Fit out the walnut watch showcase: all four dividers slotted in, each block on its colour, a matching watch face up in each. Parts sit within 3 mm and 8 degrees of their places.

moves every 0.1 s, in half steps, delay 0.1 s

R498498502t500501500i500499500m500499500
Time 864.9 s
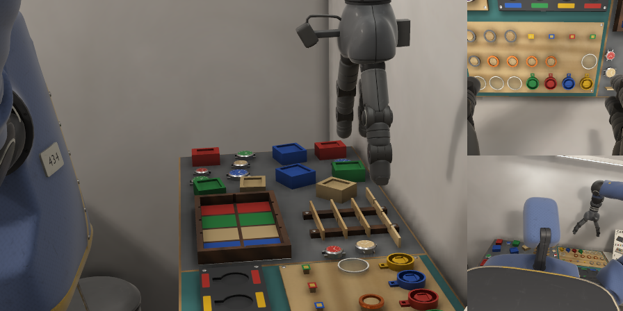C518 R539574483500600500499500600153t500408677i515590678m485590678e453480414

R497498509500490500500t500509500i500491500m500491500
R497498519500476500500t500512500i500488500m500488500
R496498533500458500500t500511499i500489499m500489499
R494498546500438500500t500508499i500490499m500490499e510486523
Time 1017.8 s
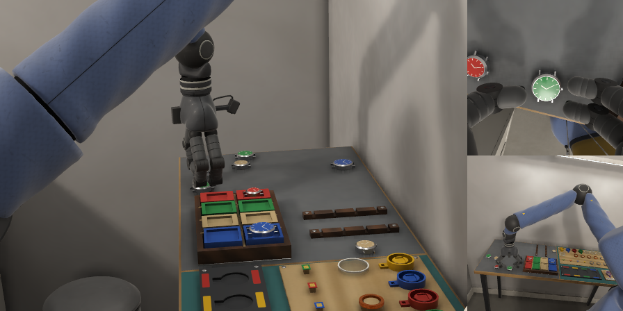C518 R478631612500600500529500404042t500468658i515533661m485532660e512501516

hold
R498510500
R498522500
R498524500
R498516500t500504500i500496500m500496500
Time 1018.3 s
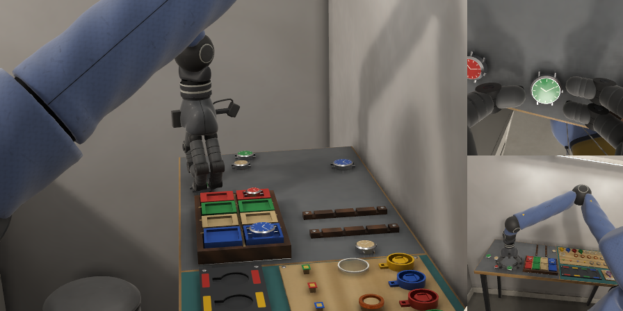C518 R478633611500600500529500404043t500467658i515532660m485532660e513502517

R498508500t500502500i500498500m500499500
R498504500t500503500i500497500m500497500
Rt500501500i500499500m500499500
Rt500503499i500497499m500498499
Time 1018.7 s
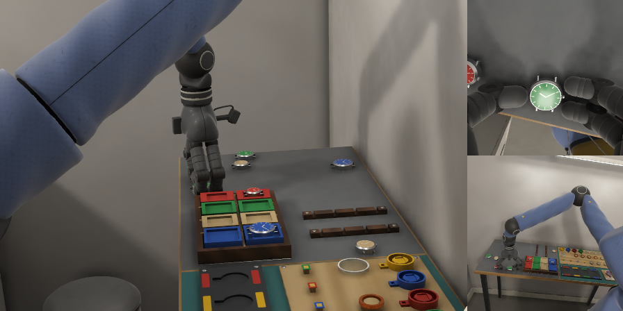C518 R479636611500600500529500404037t500470658i515529660m485529660e514504517

Rt500504498i500496499m500496499
Ri500496499
hold
Rt500503500i500497500m500498500
R496498501
Ri500497500m500498500
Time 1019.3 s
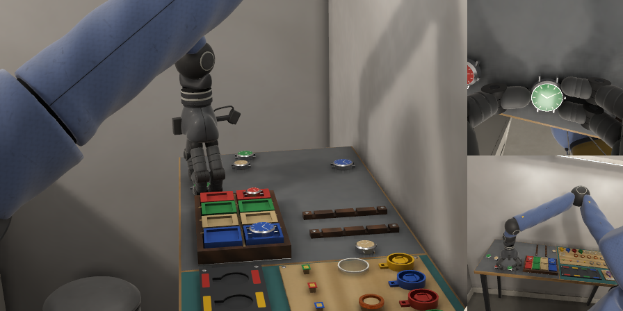C518 R479636611500600500529500404030t500473658i515526659m485526659e514504518

Rt500503499m500497499
Ri500496499
hold
R498494500t500503499
R498474500
R499452496500502500500t500504499m500497500
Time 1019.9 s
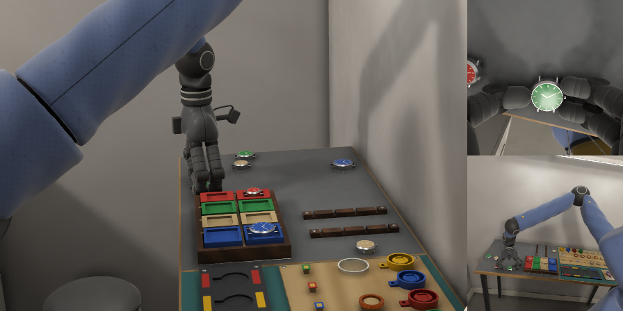C518 R478635611500600500529500404030t500474658i515525659m485526659e514504517

R503432471500506500500e497462460
R510426441500508500500
R517446412500512500500
R524474390498516500500
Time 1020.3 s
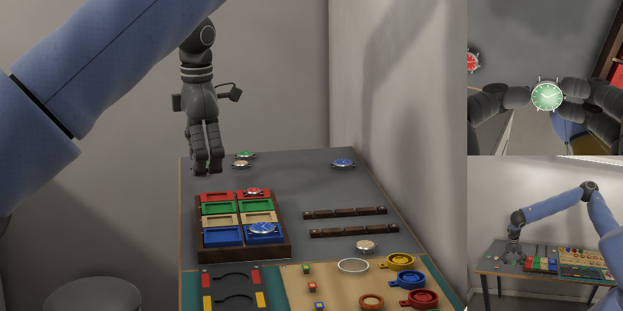C518 R481621600500600501523501403029t500474658i515525659m485525660e516495502

R526492382498516500500e539494398
R524498384498516500500e537498396
R522502393498516500500e532506405
R518510407496514501500e529512422
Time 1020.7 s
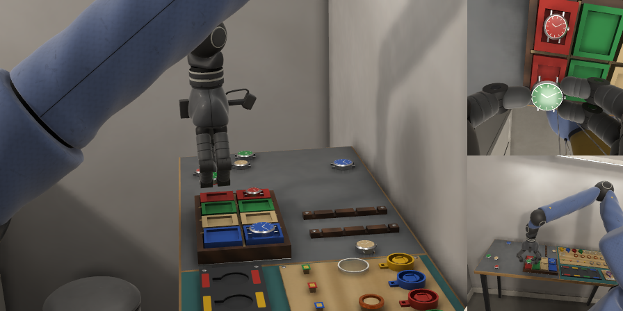C518 R486620577500600501512501401029t500474658i515525659m485525660e522493484

R510520443
R502526477498502500500i500496499m500496498
R497518496
hold
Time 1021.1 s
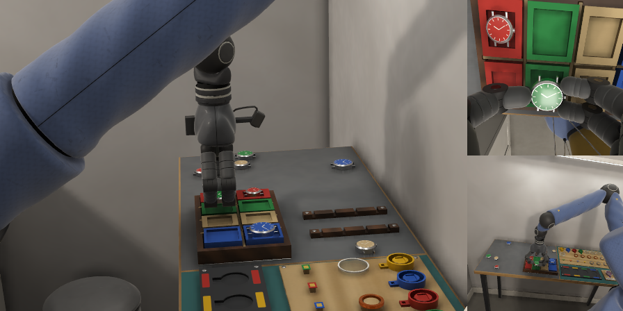C518 R488625567500600500507500400029t500474658i515525659m485525659e527497473

hold
R498504500500502498500
R496510503
R496508503
